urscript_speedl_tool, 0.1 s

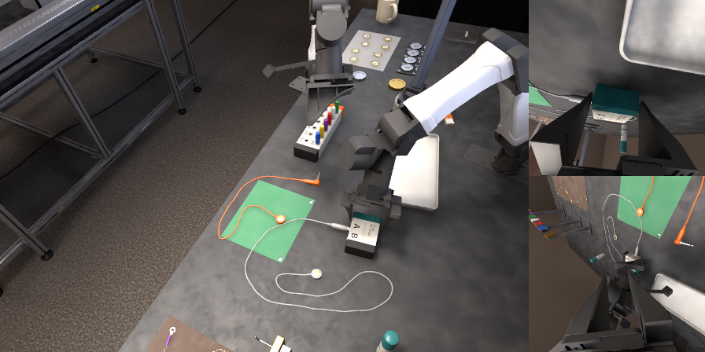R 57 549 620, -1 70 -71, 3 71 70, 34. L 187 767 498, -18 85 -50, 94 0 -34, 75. Camera 792, -6 76 65, 100 8 0

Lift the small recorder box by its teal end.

speedl(in_tool([0.000, 0.000, 0.000, 0.00, 0.00, 0.00]), a=5) # right
rq_move(141) # right
speedl(in_tool([0.003, 0.002, 0.006, 0.00, 0.00, 0.00]), a=5) # left
rq_move(0) # left
